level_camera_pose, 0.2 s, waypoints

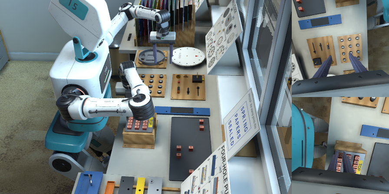R -118 1105 1272, 0 100 1, 99 0 -11, 18. L 47 1013 1579, 0 100 0, -99 0 10, 70. Base. Camera 1958, -3 62 78, 100 5 0
R471776568500600501599500489018 L512753645500600500401500510070 B500500500

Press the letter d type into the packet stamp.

R471777568501600500599499489033
